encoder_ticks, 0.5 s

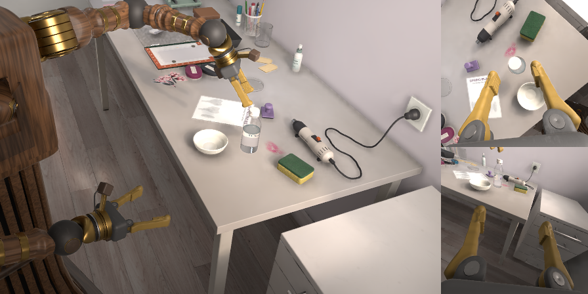R joints 67 10 76 84 56 -10 12, 434 206 108, 13 98 -16, 99 -14 -1, 100. L joints 115 110 71 110 64 71 39, 356 642 199, 43 31 -84, 59 -81 0, 60. Torso joints 377. Camera 989 -260 865, -49 62 -62, 74 67 8
2816,2165,2915,3002,2688,1936,2180,100,3360,3294,2861,3295,2777,2857,2492,60,377

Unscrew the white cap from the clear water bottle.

2828,2130,2888,2955,2686,1916,2200,100,3360,3294,2861,3295,2777,2857,2492,60,377
